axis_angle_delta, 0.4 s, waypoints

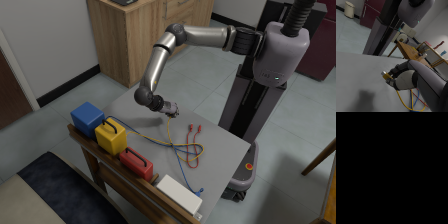R 360 -358 65, -25 -6 -97, -45 89 6, 4, tips 12 39 103, 17 56 107, 2 54 108, -8 34 55. Base. Camera 992 -169 788, -65 -20 -73, -36 93 7

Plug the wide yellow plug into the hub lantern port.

position: 4.5 -0.8 2.9; rotation: -0.36 -0.31 0.88 28.3; gripper: 0.0; thumb: 0.1 0.7 -0.3; index: 0.1 -0.6 -0.1; middle: 0.1 -0.5 -0.2; ring: 0.0 0.0 0.0
base: 0.0 0.0 0.0
